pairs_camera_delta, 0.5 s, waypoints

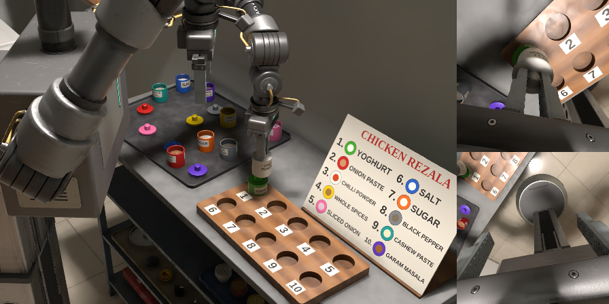R -49 -136 1304, 1 83 56, -4 55 -83, 110. L 87 -1 1703, 0 83 56, -35 52 -78, 16. Base. Camera 1110, 0 -83 -56

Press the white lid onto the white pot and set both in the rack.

R: position x=+0 y=+0 z=+0 rotation rx=+0.1 ry=+0.0 rz=+0.0 | L: position x=+81 y=+83 z=-82 rotation rx=-0.2 ry=+0.2 rz=-0.1 grip=-16 | base forward=+0 left=+0 turn_left=+0.0
